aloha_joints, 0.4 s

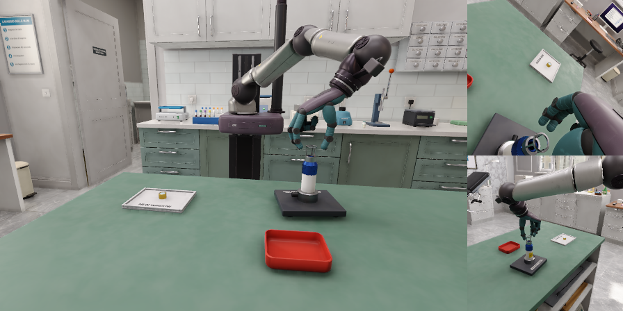R joints -48 62 -41 53 1 88 112, 607 210 1008, 0 0 -100, -1 -100 0, 42, tips 15 19 124, 24 76 125, 6 76 125, -10 40 66, -21 39 59. Torso joints 720. Camera 1222 89 1131, -96 -11 -25, -11 99 1
[-0.844, 1.075, -0.716, 0.925, 0.022, 1.538, 1.948, 0.44, 0.015, 0.019, 0.124, 0.024, 0.076, 0.125, 0.006, 0.076, 0.125, -0.010, 0.040, 0.066, -0.021, 0.039, 0.059, 0.720]

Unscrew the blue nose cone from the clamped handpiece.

[-0.790, 1.198, -0.695, 0.831, 0.102, 1.610, 2.117, 0.48, 0.015, 0.016, 0.124, 0.024, 0.078, 0.125, 0.006, 0.077, 0.126, -0.010, 0.040, 0.066, -0.021, 0.039, 0.059, 0.720]
